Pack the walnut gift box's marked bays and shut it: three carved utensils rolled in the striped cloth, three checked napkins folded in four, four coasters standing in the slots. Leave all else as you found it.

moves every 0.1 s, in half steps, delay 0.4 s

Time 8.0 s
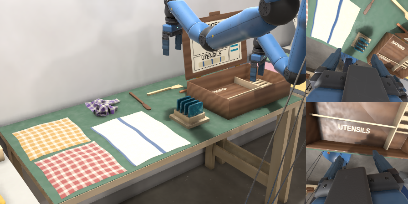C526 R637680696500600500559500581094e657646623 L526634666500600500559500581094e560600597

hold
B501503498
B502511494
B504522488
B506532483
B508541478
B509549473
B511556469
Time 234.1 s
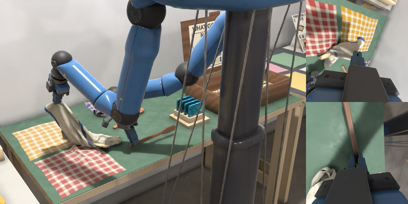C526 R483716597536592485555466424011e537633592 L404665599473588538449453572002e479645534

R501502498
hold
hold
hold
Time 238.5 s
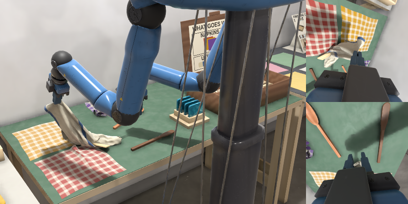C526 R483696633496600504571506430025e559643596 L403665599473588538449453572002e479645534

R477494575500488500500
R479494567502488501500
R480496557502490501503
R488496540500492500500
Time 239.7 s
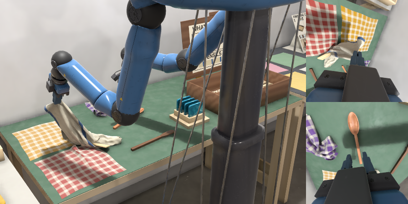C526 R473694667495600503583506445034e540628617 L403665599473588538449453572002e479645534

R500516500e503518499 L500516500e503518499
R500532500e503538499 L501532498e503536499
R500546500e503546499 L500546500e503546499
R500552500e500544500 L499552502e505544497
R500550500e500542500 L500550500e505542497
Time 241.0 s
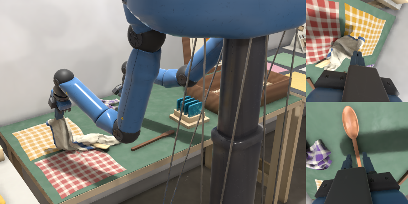C526 R473712667495600504583506445034e540645617 L403683599473588538449453572002e479663534

hold
R500504500
R500508500
R500514500
R500520500
R500524500501500503500
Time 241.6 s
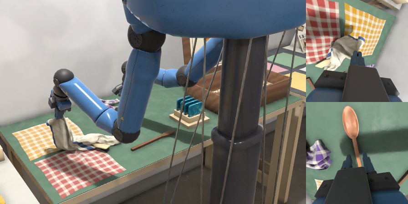C526 R473711667495600504583506445034e540645617 L403683599473588538449453572002e479663534

R500528500
R501526498
R500520500
R500516500
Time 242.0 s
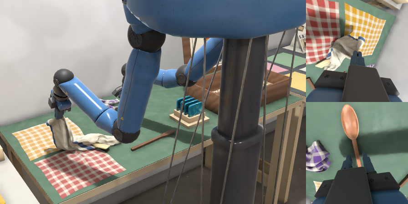C526 R473715667495600503583506445034e539645618 L403683599473588538449453572002e479663535

R500510500
hold
hold
hold
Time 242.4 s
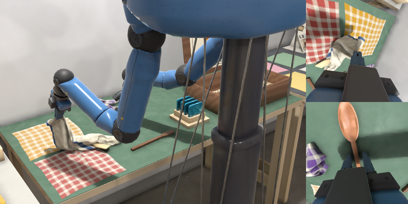C526 R473720667494600504583507445034e539644618 L403683599473588538449453572002e479663535

R500500500500500500494
hold
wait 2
R503500499500500500494
hold
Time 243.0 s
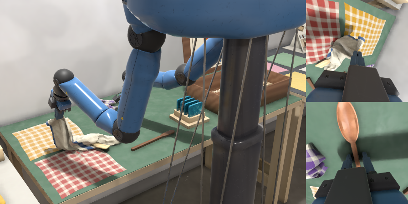C526 R472722667494600504583507445034e539644618 L403683599473588538449453572002e479663535

R500500500500500500494
hold
R500498500500500500494
hold
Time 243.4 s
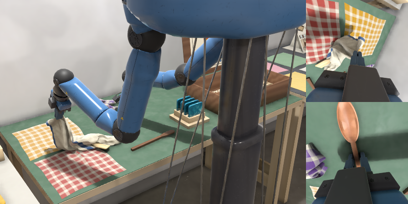C526 R472722667494600504583507445022e539644618 L403683599473588538449453572002e479663535

R501500498500500500496
hold
R500500500500500500496
R500498500500500500504
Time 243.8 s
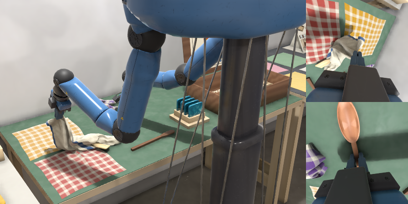C526 R472721667494600504583507445013e539644618 L403683599473588538449453572002e479663535

hold
R500500500
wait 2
R502492501
R503482499
R503470497
R505462489
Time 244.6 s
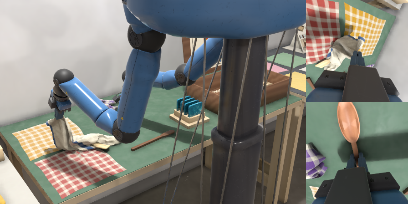C526 R472722667494600504583507445013e539644618 L403683599473588538449453572002e479663535

R516468469500504500500
R528482450499510497500
R533492441499512497500
R534494437498512499500
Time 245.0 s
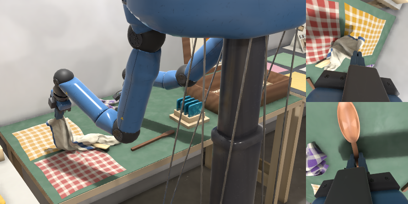C526 R473718666494600504583507445013e540645617 L403683599473589538449453572002e479663535

R536496438498512499500
R536496438497512497500
R536494438497512497500
R534494437499512497500
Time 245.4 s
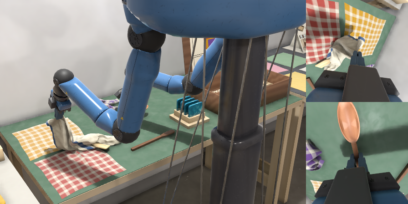C526 R478713657495600504580507440013e547652610 L403683599473589538449453572002e479663535

R534496437499512497500
R534494437499512497500
R535494440499512497500
R535496440498510499500
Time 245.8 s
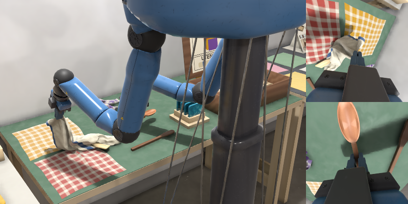C526 R485712643496600503574505433013e557659601 L403683599473589538449453572002e479663534

R533498439496510499500
R533502441497510497500
R530514451499508497500
R524522461
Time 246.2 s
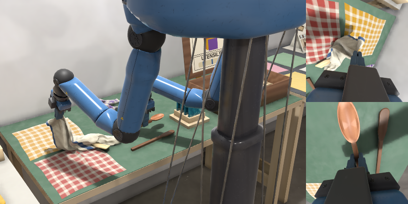C526 R493710629498600503568504426013e566663593 L403683599473588538449453572002e479663534

R518520476
R510514486
R504508493
hold
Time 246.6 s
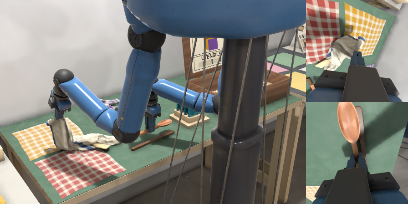C526 R500712617499600502562502422013e575665588 L403683599473588538449453572002e479663535

hold
hold
R500500500
R500502500
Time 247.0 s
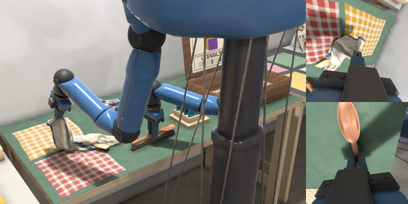C526 R503715613499600502562502422013e578665586 L403683599473588538449453572002e479663535

R500506500
R500510500
R499510502
R499510502
R500508500
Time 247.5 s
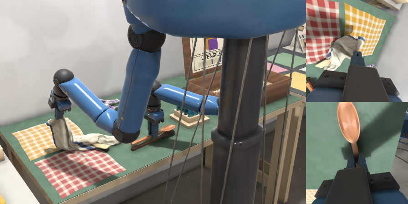C526 R503715613499600502562502422013e578665586 L403683599473588538449453572002e479663535

hold
hold
R500500500
hold
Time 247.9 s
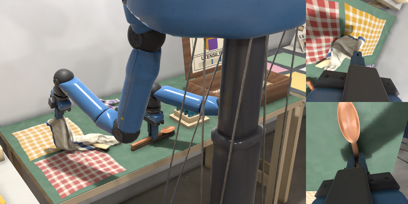C526 R502718613499600502562502422013e578665586 L403683599473588538449453572002e479663535

hold
R500498500500500500517
hold
hold
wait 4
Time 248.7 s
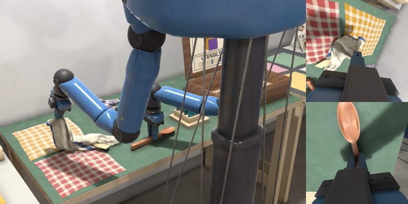C526 R502718613499600502562502422013e578665586 L403683599473588538449453572002e479663535

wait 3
R500498500
R500496500
R500494500
R500492500
R500488500
R500478500
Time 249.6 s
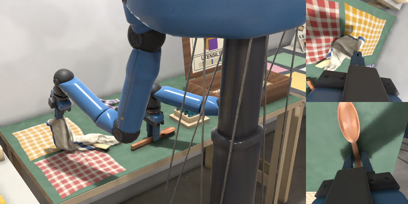C526 R502718613499600502562502422030e578665586 L403683599473588538449453572002e479663535

R500468500
R500464500
R500466500
R500476500
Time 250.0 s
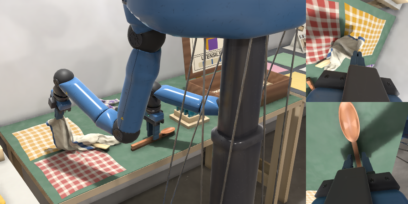C526 R502716613499600502562502422030e578665586 L403683599473588538449453572002e479663535

R500486500
R501492498
hold
R500500500
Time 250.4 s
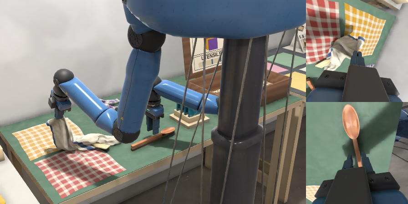C526 R502709613499600502562502422030e577665586 L403683599473588538449453572002e479663535

hold
hold
R498498499502496501500
R494496498501490503503
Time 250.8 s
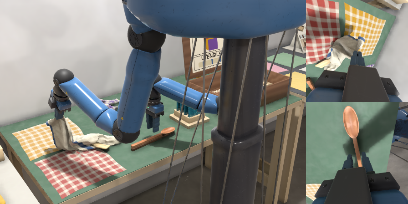C526 R502707613499600502562502422030e577665586 L403683599473588538449453572002e479663535

R491492495503484503500
R485490493505478504504
R481488492507472504500
R480488492507468504500
R478486491507466504500
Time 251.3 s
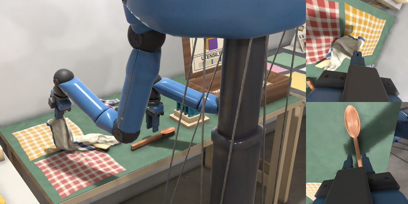C526 R502707613498600502565503424030e577665586 L403683599473588538449453572002e479663535

R478486491507466504504
R478486491507466504500
R478486491507466504500
R480488492507466504500
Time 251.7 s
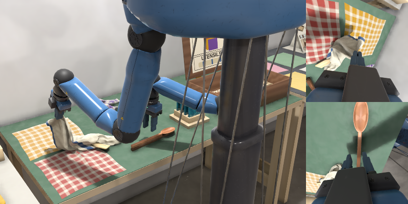C526 R498704611494600506579508439034e576665586 L403683599473588538449453572002e479663535

R480490492509466505500
R479492494509466505500
R481494494508466502503
R483498495508468502500
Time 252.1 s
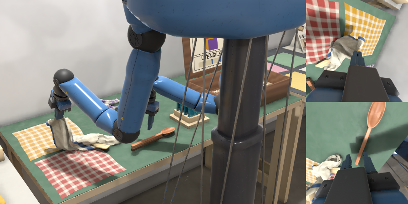C526 R493701609489599510592514462038e574665586 L403683599473588538449453572002e479663535

R483498495508468502500
R483498495508466502500
R483498495508466502500
R483498495508466502500
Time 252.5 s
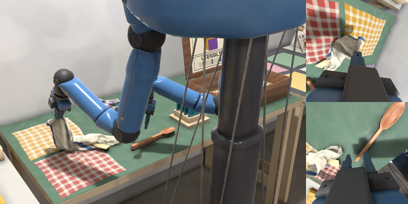C526 R488700608484598512598518489038e573665586 L403683599473588538449453572002e479663535

R481498494508466502500
R483498495508466502500
R483498495508466502500
R483498495508466502500
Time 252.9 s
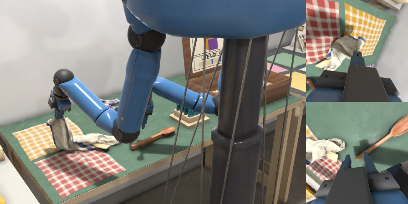C526 R485699607479597514597519515041e573665586 L403683599473588538449453572002e479663535

R483498495508466502500
R483498495508468502500
R483498495508468502500
R483498495508466502500
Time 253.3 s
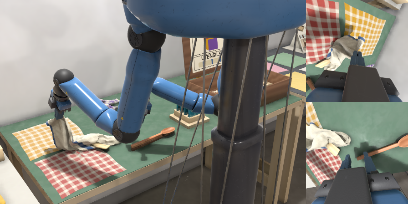C526 R480699606474596513589519541041e572665586 L403683599473588538449453572002e479663535

R483498495508466502500
R485498495508470502500
R487498496506474502500
R491500495504482501500
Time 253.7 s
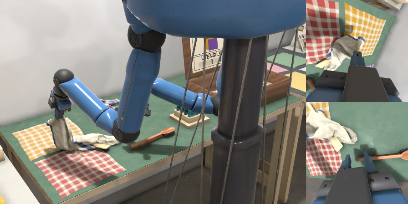C526 R476699605469594511575517563041e571664586 L403683599473588538449453572002e479663535

R494500498502490501500
R498498499502496501500
R500498500
R501500498500500500500
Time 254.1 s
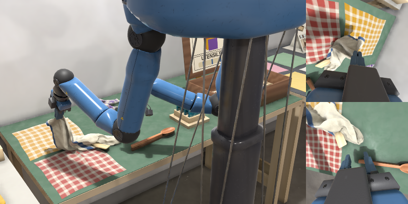C526 R473698603465593509558514580041e570664586 L403683599473588538449453572002e479663535

hold
R500500500500500500497
R496502499
R490504497501498498490
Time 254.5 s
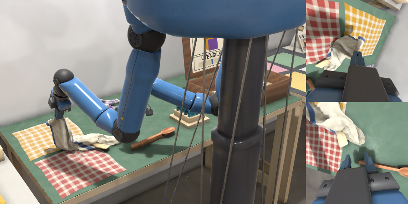C526 R472698603465593508554513583041e569664586 L403683599473588538449453572002e479663535

R481508494500496494500
R471512493501494490489
R461514490502492488500
R458516487502492488491
R456516486502492488500
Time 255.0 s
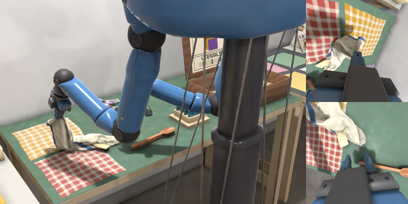C526 R471699603465593508554513583032e568664586 L403683599473588538449453572002e479663535

R455516488502492488494
R457518489502492488500
R459520490502492488495
R465524491501494490500
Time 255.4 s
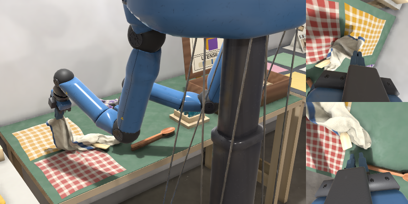C526 R463702601473596507550508586012e557661587 L403683599473588538449453572002e479663534

R471530493502496494500
R478534497
R484534499
R490524499
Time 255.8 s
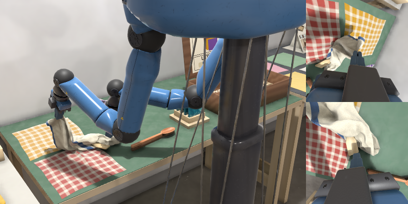C526 R454707598482598507545502589000e544655587 L403683599473588538449453572002e479663534

R496514499
R498506499
hold
hold
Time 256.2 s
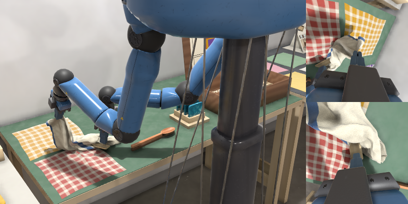C526 R448714598485599508544500590000e537651587 L403683599473588538449453572002e479663534

R500500500
R500502500
R500504500
R500508500
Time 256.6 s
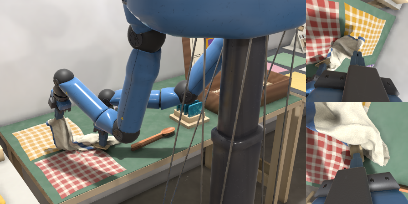C526 R447716598485598508544500590000e536650587 L403683599473588538449453572002e479663534

R500510500
R500512500
R500510500
R500508500
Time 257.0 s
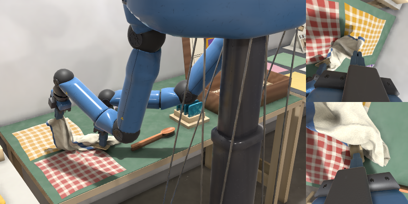C526 R447717598484598508544500590000e536650587 L403683599473588538449453572002e479663535

R500506500
R502504501
hold
hold
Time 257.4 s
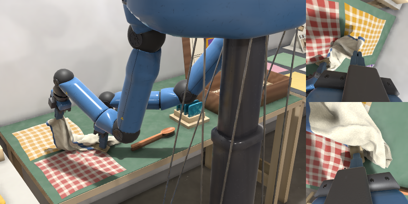C526 R447719598484598508544500590000e535650587 L403683599473588538449453572002e479663535

hold
R501504498
hold
hold
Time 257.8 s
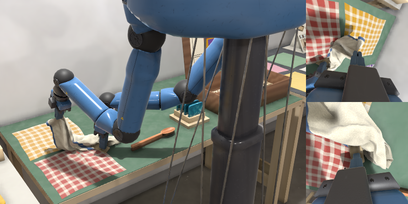C526 R447720598484598508544500590000e535650587 L403683599473588538449453572002e479663534

hold
hold
hold
hold
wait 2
